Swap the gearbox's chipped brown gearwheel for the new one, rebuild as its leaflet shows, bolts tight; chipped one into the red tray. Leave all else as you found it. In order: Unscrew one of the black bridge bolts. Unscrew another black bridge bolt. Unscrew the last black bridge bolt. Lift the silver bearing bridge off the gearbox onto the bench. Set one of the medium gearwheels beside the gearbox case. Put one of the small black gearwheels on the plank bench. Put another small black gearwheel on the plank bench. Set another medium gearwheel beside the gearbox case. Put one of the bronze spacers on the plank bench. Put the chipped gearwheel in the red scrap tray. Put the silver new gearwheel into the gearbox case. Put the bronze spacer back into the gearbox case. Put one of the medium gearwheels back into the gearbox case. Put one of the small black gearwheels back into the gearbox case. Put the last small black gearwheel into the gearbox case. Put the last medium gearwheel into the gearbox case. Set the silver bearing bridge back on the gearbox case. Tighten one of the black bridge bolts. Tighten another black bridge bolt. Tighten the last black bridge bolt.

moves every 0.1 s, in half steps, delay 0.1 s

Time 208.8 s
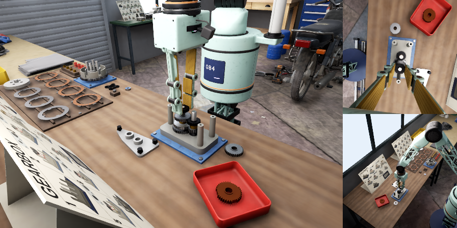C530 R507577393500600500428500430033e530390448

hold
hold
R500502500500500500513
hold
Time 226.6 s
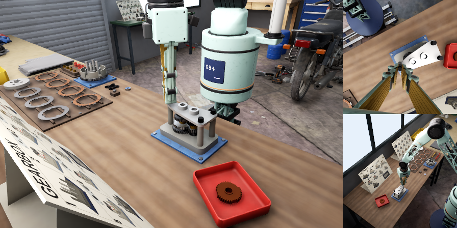C530 R498574402500600500512500401012e525387455

R500504500500586500500
R500504500500586500500
R500504502500586500500
R500504502500586500500
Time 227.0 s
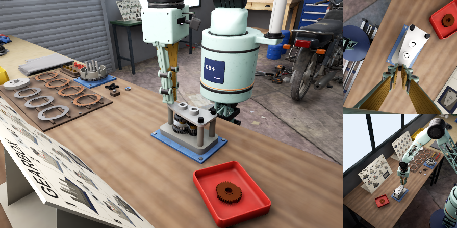C530 R498574402500600500452500412012e525387455

R500504502500586500500
R500504502500586500500
R500504502500584498500
R500504502500584498500
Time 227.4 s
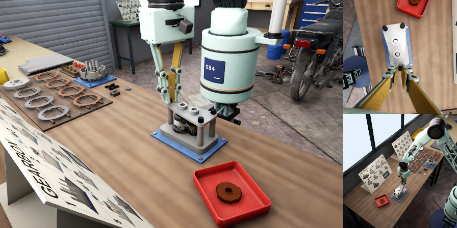C530 R498574402500600500410500456012e525387455

R500504502500586500500
R500504502502586500500
R500504502502586500500
R500502502500586498500
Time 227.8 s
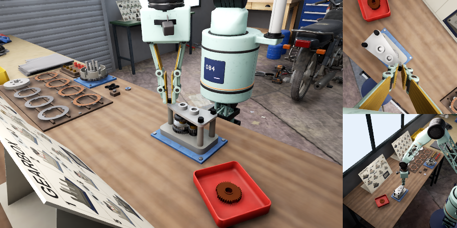C530 R498574402500600499401500516012e525387455

R500502502500586500500
R500502502500586500500
R502502502502586500500
R502502502502586498500
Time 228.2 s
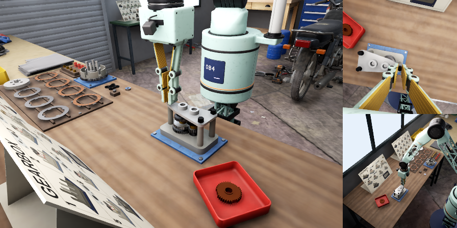C530 R498574402500600499429500571012e525387455

R502502502500584498500
R500502502500584500500
R502502502500586500500
R502502502502586498500
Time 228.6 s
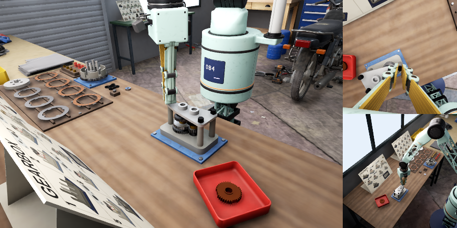C530 R498574402499600499483500599012e525387455

R502502502500586498500
R502502502500586500500
R502502500500586500500
R502502500500584498500
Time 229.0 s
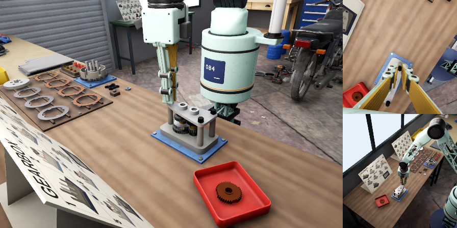C530 R498574402499600500544501590012e525387455

R502502500500584498500
R502502500500586498500
R502502500500576500510
R502502500500544500500
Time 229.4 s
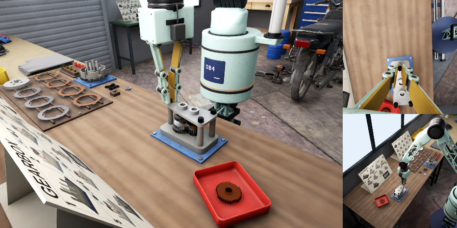C530 R498574402500600500588500548012e525387455

hold
hold
R500500500500490498500
R500500500500460500500
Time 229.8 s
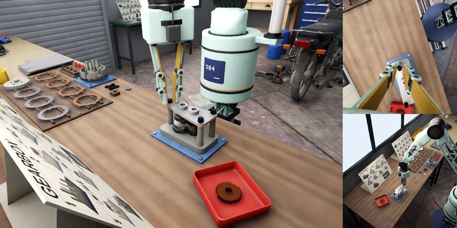C530 R498574402500600500596500530022e525387454

R498500500500428500500
R500500500500414500500
R500500500500414500500
R500500500500414500500
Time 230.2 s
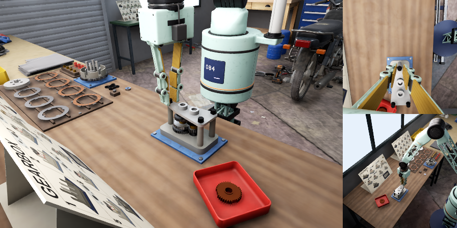C530 R498574402500600500575500566022e525387455

R500500500500414500500
R500500500500414500500
R500500500500414500500
R500500500500414500500
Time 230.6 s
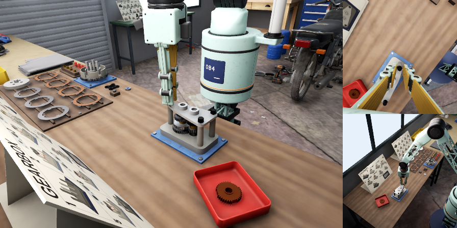C530 R498574402500600500523500597022e525387455

R500500500500416500500
R500500500500416500500
R500500500500414500500
R500500500500414500500
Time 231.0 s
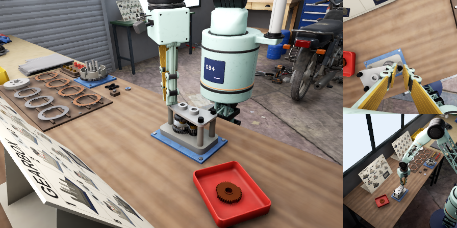C530 R498574402500600500462500593022e525387455

R500500500500414500500
R500498500500416500500
R500498500500414500500
R500500500500414500500
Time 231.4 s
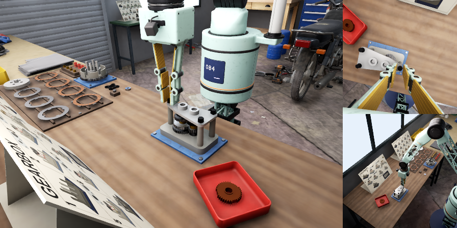C530 R498574402500600500415500553022e525387455

R500502500500414500500
R500500500500416500500
R500498500500414500500
R500500500500414500500
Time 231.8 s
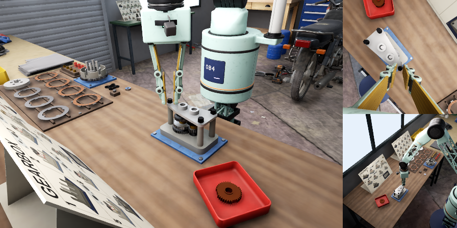C530 R498574402500600500400500494022e525387455

R500500500500414500500
R500500500500416500500
R500500500500416500500
R500500500500414500500
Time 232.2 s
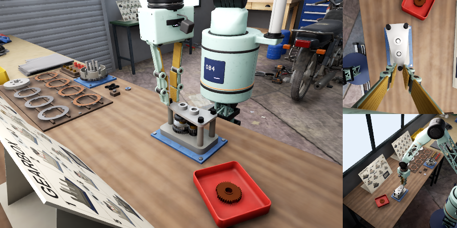C530 R498574402500600500422500437022e525387455

R500500500500414500500
R500500500500414500500
R500500500500414500500
R500500500500414500500
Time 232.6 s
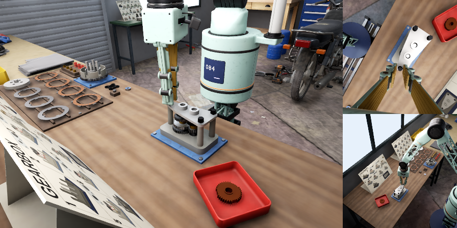C530 R498574402500600500473500404022e525387455

R500498500500416500500
R500500500500416500500
R500500500500414500500
R500500500498414500500
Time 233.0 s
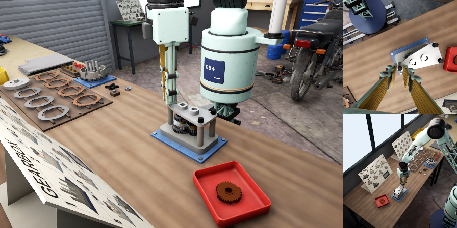C530 R498574402500600500534500406022e525387455

R500500500500430500500
R500500502500464500500
R500500500500490500500
hold
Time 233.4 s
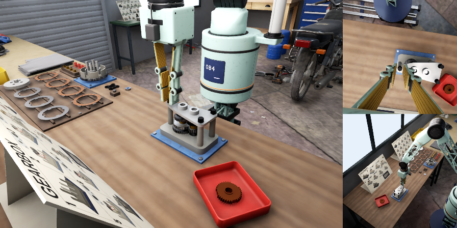C530 R498574402500600500573500432022e525387455

R500500500500500500478
hold
hold
hold
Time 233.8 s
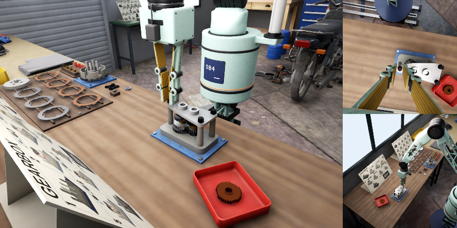C530 R498574402500600500574500432020e525387455

hold
hold
hold
hold
R500500500500536500500
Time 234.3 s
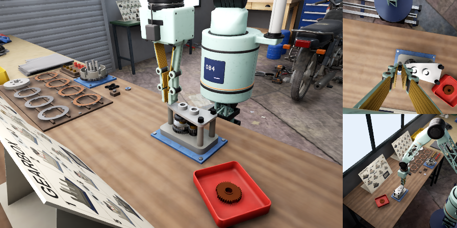C530 R498574402500600500574500432012e525387455

R500500500500570500500
R500500500500586500500
R500500500500584500500
R500500500500584500500
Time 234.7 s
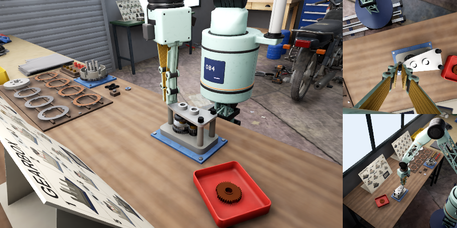C530 R498574402500600500534500406012e525387455

R500500500500586500500
R498500500500586500500
R498500500500586500500
R498500500500586500500
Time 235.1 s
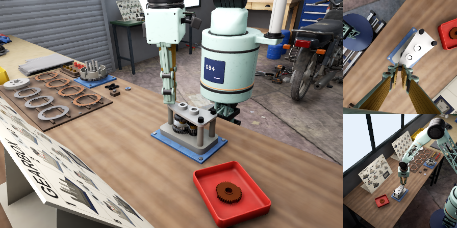C530 R498574402500600500474500403012e525387455

R500500502500586500500
R500500502500586500500
R500500502500586500500
R500500502500584500500
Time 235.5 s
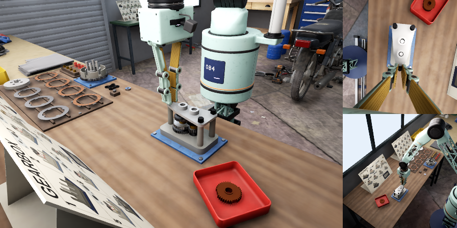C530 R498574402500600500422500437012e525387455

R500500502500584500500
R500500502500586500500
R500500502502586500500
R500500502502586500500
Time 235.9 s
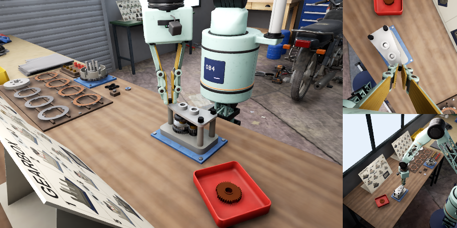C530 R498574402500600499400500494012e525387455

R500500502500586500500
R500500502500584500500
R500500502500584498500
R500500502502586498500
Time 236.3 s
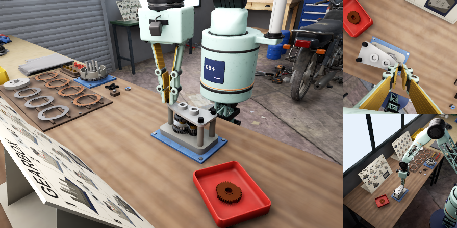C530 R498574402500600500415500552012e525387455

R502500502500586500500
R502500502500586500500
R502500502500586500500
R502500502500586498500
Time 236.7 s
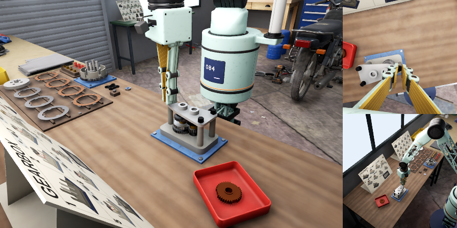C530 R498574402500600500461500592012e525387455

R502500502500586498500
R502500502500584498500
R502500502500584498500
R502500500502586500500
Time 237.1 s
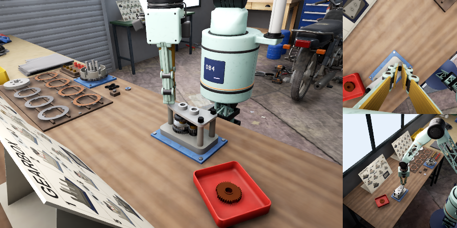C530 R498574402500600500522500598012e525387455

R502500500500586498500
R502500500500586500500
R502500500498586500500
R502500500500586500500
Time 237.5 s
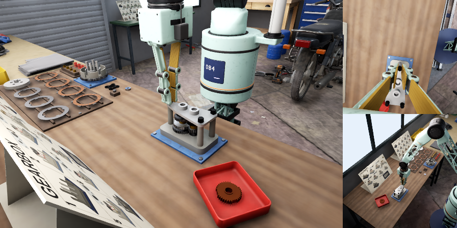C530 R498574402500600500575500566012e525387455

R502500500500574498510
R502500500500544498500
hold
hold
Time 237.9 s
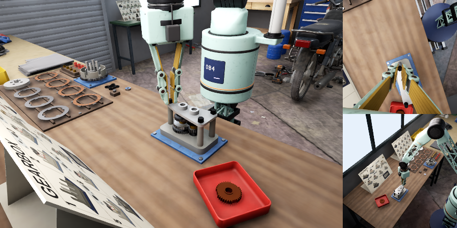C530 R498574402500600500596500529017e525387455

hold
hold
R500500500500490500500
R500500500500458500500
R500500500500430500500
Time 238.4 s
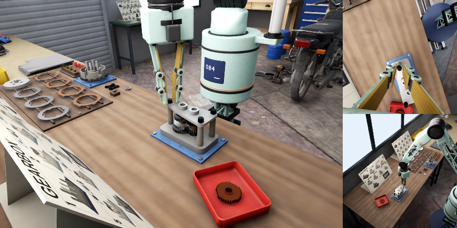C530 R498574402500600500595500532022e525387455

R500500500500416500500
R500500500500414500500
R500500500500414500500
R500500500500414500500
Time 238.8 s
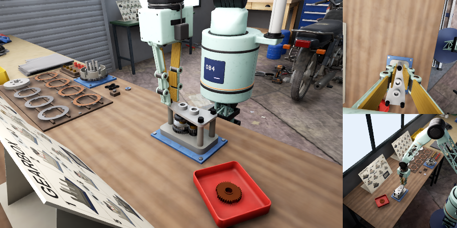C530 R498574402500600500564500577022e525387455

R500500500500414500500
R500500500500414500500
R500500500500414500500
R500500500500414500500
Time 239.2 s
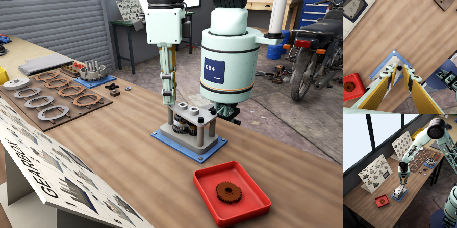C530 R498574402500600500508500600022e525387455

R500500500500416500500
R500500500500416500500
R500500500500414500500
R500500500500414500500
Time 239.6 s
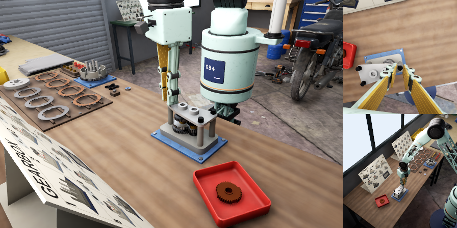C530 R498574402500600500449500586022e525387455

R500500500500414500500
R500500500500414500500
R500500500500414500500
R498500500500416500500
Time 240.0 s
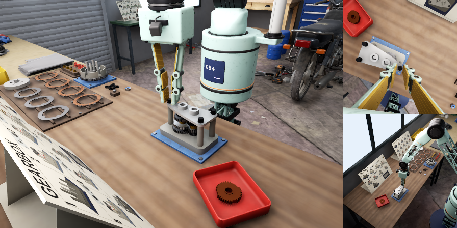C530 R498574402500600500408500539022e525387455

R498500500500416500500
R500500500500414500500
R502500500500414500500
R500500500500416500500
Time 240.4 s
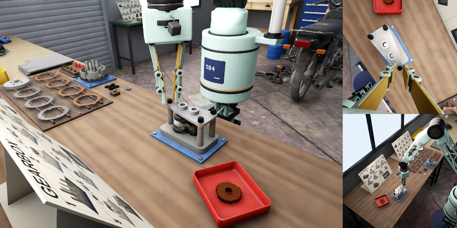C530 R498574402500600500402500479022e525387455

R500500500500416500500
R500500500500414500500
R500500500500414500500
R500500500500414500500
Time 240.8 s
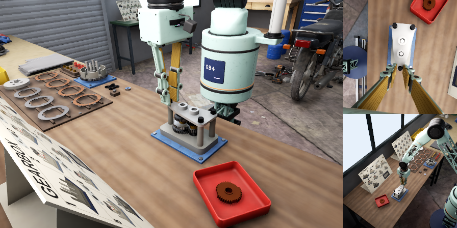C530 R498574402500600500433500426022e525387455

R500500500500414500500
R500500500500414500500
R500500500500416500500
R500500500500416500500
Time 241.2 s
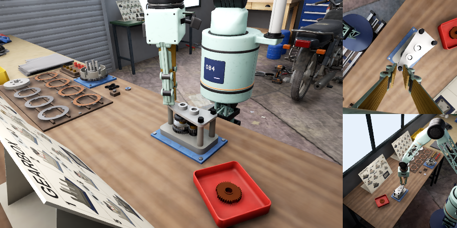C530 R498574402500600500488500401022e525387455

R500500500500414500500
R500500500500414500500
R500500500500414500500
R500500500500430500500
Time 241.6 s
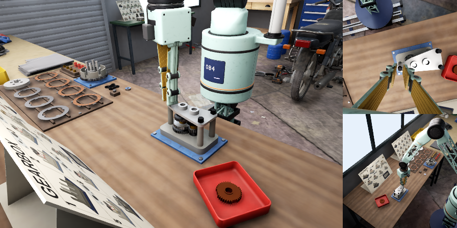C530 R498574402500600500548500412022e525387454

R500500500500462500500
hold
hold
R500500500500502500478
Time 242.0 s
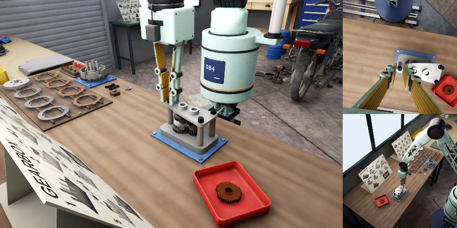C530 R498574402500600500574500433022e525387454

hold
hold
hold
hold
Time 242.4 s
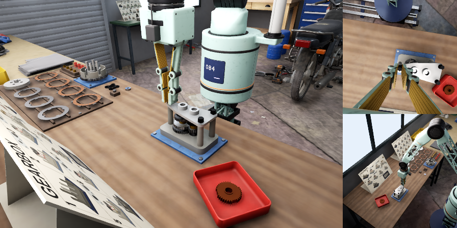C530 R498574402500600500573500432012e525387454

hold
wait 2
R500500500500534500500
R500500500500568500500
R500500500500586500500
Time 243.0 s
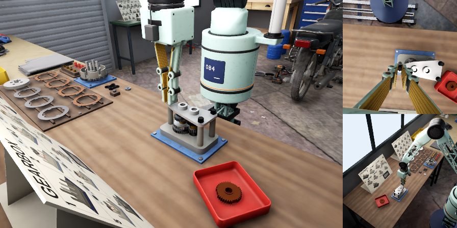C530 R498574402500600500562500421012e525387454

R500500500500586500500
R500500500500586500500
R500500500500586500500
R500500500500586500500
